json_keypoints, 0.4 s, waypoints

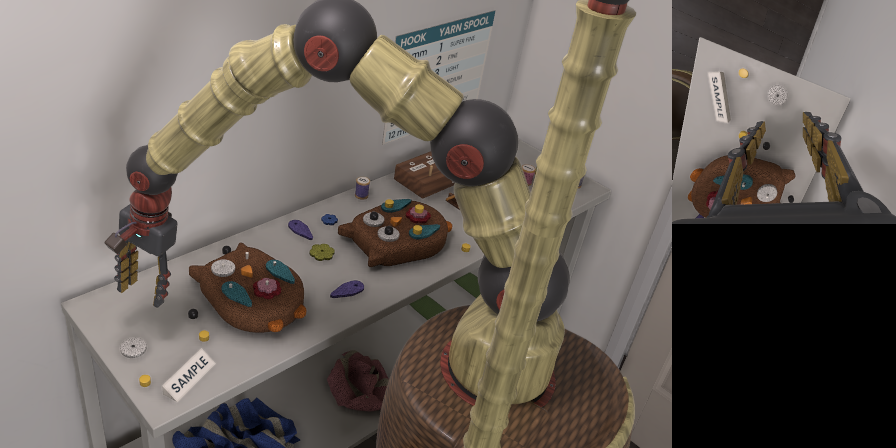R 666 180 133, 15 3 -99, 98 14 15, 61. Base. Camera -203 863 1085, 45 -67 -59, -80 -59 7
{"arm": {"points": [647.6, 175.6, 251.5, 626.1, 173.9, 126.7, 705.2, 185.3, 139.1]}, "base": [0.0, 0.0, 0.000]}

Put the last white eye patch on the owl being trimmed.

{"arm": {"points": [665.8, 215.2, 204.6, 626.0, 207.0, 84.7, 704.9, 224.5, 84.6]}, "base": [0.1, -0.1, 0.000]}
